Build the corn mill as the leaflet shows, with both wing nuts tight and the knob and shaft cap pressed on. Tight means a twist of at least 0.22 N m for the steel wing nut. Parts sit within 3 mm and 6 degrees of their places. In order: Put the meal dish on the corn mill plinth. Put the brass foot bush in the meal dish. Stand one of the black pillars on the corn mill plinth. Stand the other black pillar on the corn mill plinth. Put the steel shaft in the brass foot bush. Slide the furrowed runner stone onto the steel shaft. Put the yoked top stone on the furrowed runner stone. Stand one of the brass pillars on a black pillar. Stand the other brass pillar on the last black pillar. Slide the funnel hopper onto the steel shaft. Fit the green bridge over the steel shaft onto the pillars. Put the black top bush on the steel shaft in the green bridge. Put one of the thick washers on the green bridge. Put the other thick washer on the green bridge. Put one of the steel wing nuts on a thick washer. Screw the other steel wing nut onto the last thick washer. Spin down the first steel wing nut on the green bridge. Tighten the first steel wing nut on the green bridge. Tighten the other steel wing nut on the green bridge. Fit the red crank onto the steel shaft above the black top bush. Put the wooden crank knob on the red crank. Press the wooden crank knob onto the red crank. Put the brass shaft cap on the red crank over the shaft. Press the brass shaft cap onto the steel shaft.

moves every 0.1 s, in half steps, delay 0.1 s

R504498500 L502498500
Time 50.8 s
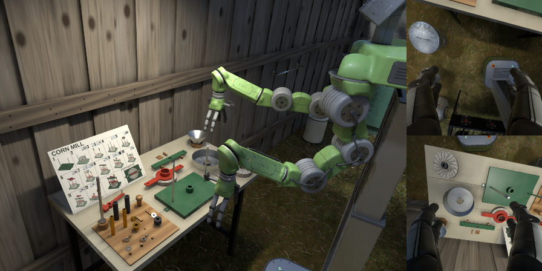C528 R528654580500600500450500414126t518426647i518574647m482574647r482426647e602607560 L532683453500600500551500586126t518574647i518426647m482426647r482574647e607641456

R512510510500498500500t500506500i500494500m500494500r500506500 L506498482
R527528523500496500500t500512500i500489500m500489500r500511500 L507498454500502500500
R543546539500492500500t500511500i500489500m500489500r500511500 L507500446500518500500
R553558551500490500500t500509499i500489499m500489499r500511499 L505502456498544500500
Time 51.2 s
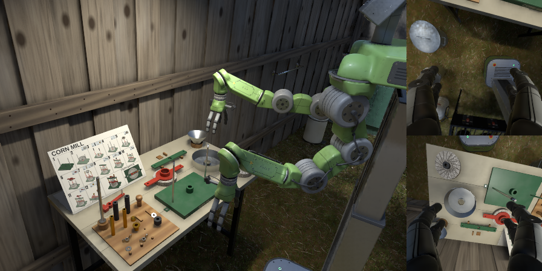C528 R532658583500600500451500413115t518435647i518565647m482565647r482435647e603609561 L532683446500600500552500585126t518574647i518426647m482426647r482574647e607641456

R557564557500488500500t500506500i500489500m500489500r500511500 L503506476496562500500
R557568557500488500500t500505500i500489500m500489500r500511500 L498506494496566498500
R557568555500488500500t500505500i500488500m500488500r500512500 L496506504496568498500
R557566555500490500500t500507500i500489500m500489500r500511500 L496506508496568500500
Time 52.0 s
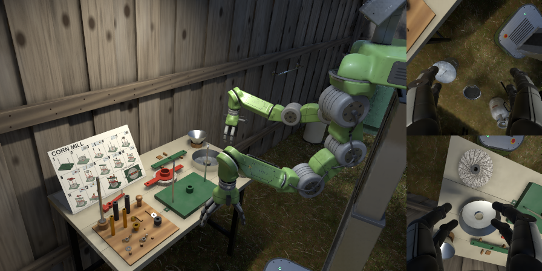C528 R555687607500600500467500405071t518452647i518539647m482539647r482461647e621628568 L531686444499600496600501505126t518574647i518426647m482426647r482574647e605646455

R547554545500492500500t500509500i500496500m500496500r500503500 L498506506496568500500
R533536531502494500500t500509500i500498500m500498500r500502500 L496506506498568500500
R518520518502496500500t500506499i500487498m500487498r500513498 L496506506498568502500
R510508506t500502500i500499500m500499500r500501500 L496506506498568502500
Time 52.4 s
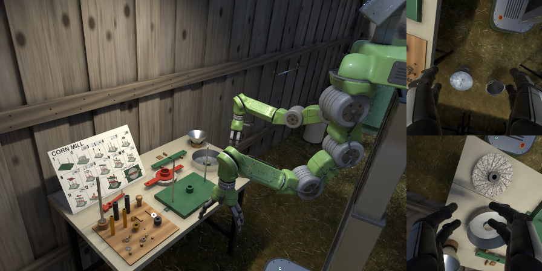C528 R564697615500600500473500404055t518463647i518534647m482534647r482465647e627632571 L530688445497600494590500456126t518574647i518426647m482426647r482574647e605649456

Rt500505499i500494499m500494499r500506499 L496506506498566502500
Rt500501501i500506501m500506501r500495501 L496506504498568502500
Rt500501500i500504500m500504500 L498506504498568504500
L498506506498568504500
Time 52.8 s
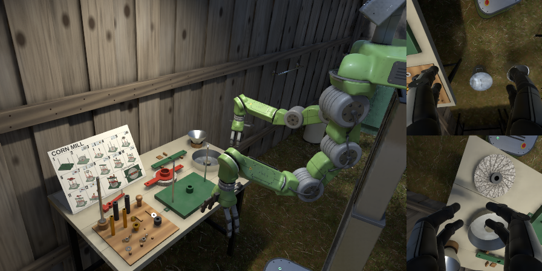C528 R564698616500600500473500404048t518467647i518531646m482531646r482469646e627633571 L528689446492600496557501418126t518574647i518426647m482426647r482574647e606651456

Ri500502500m500502500 L496506506498568502500
L496506506498568502500
L498506504500568504500
L498506504500568504500
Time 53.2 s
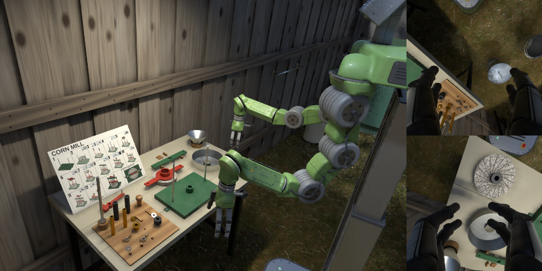C528 R564698616500600500473500404051t518466646i518534646m482534646r482467647e627633571 L527691448489599499509500400126t518574647i518426647m482426647r482574647e607653456

L496506504500566504500
L496506504500564504500
L498504504500554502500
L498502504500538502500
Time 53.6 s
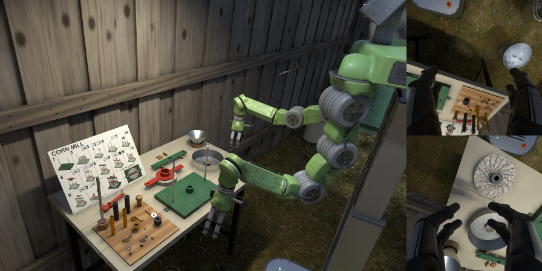C528 R564698616500600500473500404051t518466646i518534647m482534647r482467647e627633571 L526693449488599505461500408126t518574647i518426647m482426647r482574647e607654456

L500502502500522502500
L502500500
hold
hold
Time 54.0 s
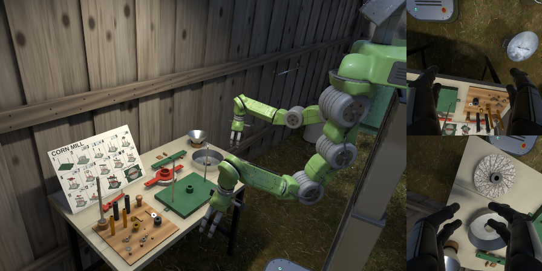C528 R564698616500600500473500404051t518466646i518534647m482534647r482467647e627633571 L526693450488599507449500414126t518574647i518426647m482426647r482574647e606654455

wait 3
L504498500
R504496498
hold
hold
R502500500
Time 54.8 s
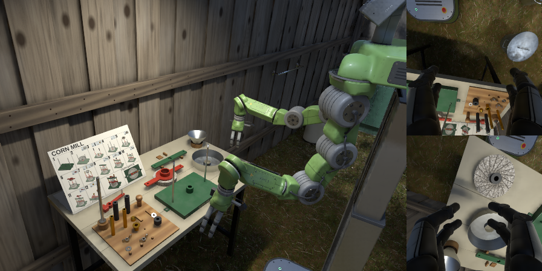C528 R564698615500600500473500404051t518466646i518534647m482534647r482467647e627633571 L526693450488599507449500414126t518574647i518426647m482426647r482574647e607654456

B501501500
B504506497
B511515492
B519525487
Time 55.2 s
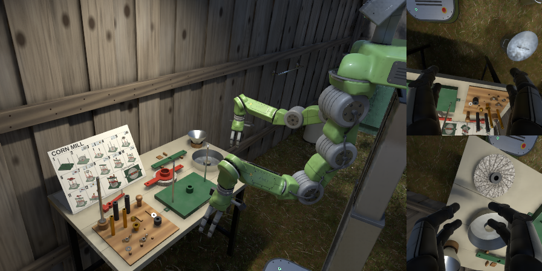C528 R564698616500600500472500404051t518466646i518534647m482534647r482467647e626633570 L525693450487599507449499414126t518574647i518426647m482426647r482574647e606654455

B526534484
B531541480
B536547477
B538550476
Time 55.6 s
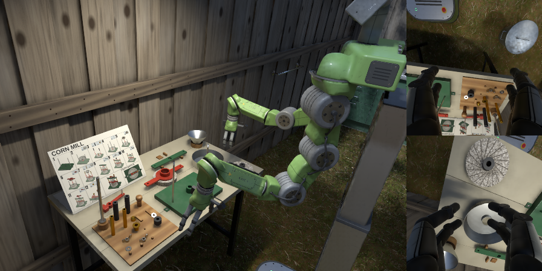C528 R552698613500600500467500405051t518466646i518534647m482534647r482467647e614633565 L504693450488599508444500417126t518574647i518426647m482426647r482574647e588654451

B539551475
B538550475
L506496500 B536547476
B532542479
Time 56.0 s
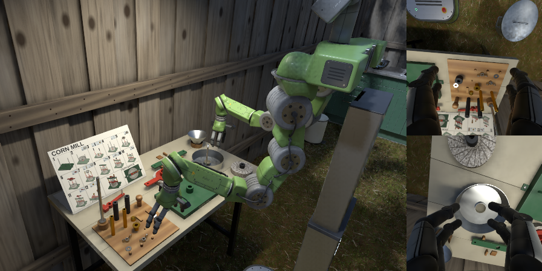C528 R536698610500600500460500408051t518466646i518534647m482534647r482467647e595633558 L475693451489599509438500422126t518574647i518426647m482426647r482574647e560654447

B527536483
B520528487
B513518491
hold
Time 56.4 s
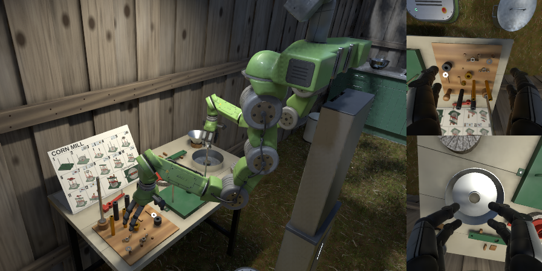C528 R525698609500600500456500410051t518466646i518534647m482534647r482467647e580633554 L457694453490599509434500425126t518574647i518426647m482426647r482574647e540654445

hold
hold
hold
hold
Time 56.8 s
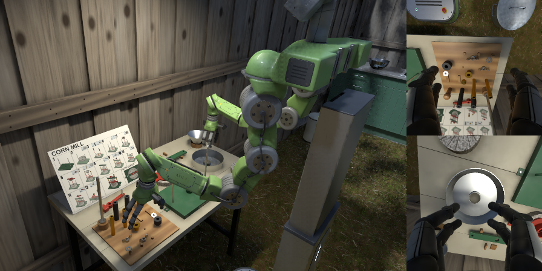C528 R526698610500600500456500410051t518466646i518534647m482534647r482467647e579633554 L458692454489599509434499425126t518574647i518426647m482426647r482574647e538654445

hold
hold
hold
hold
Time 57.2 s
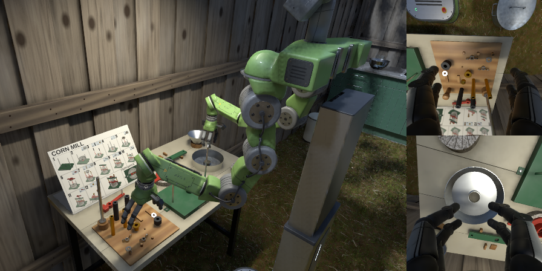C528 R524698610500600500456500410051t518466646i518534647m482534647r482467647e579633554 L456693454489599509434500425126t518574647i518426647m482426647r482574647e537654445

hold
L504498500
R502508500e498508502 L502508500e498508500
R500524500e498522502 L500524500e498524500
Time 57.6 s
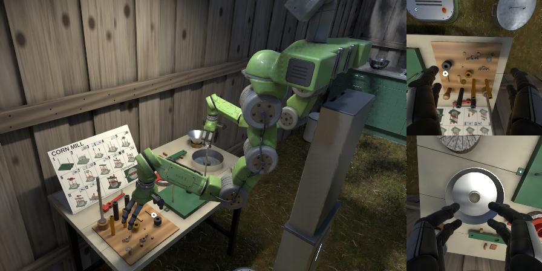C528 R525698610500600500456500410051t518466646i518534647m482534647r482467647e579633554 L457693454489599509434500425126t518574647i518426647m482426647r482574647e537654445

R500534498e498534502 L500534500e498536500
R500532498e498536500 L500534500e498536500
R502522498e498526500 L502522498e498526500
hold
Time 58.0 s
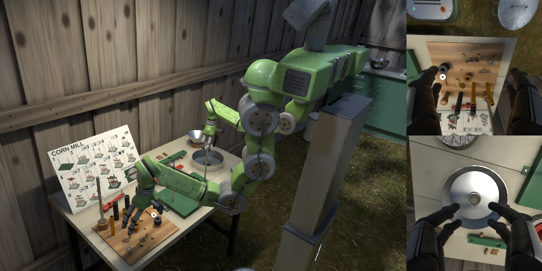C528 R525705610500600500456500410051t518466646i518534647m482534647r482467647e579639554 L456700454489599509434500425126t518574647i518426647m482426647r482574647e537660445

hold
hold
R502500500
hold
